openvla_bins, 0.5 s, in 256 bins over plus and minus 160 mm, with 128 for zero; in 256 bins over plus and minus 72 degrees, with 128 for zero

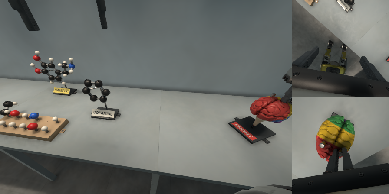R 578 12 425, 0 80 59, 86 31 -41, 12. L -145 -143 201, 0 80 60, 93 -21 29, 110. Base. Camera 486, 0 -80 -60

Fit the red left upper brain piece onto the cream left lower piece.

128 130 130 128 128 128 0 128 128 128 128 128 128 255 128 128 128
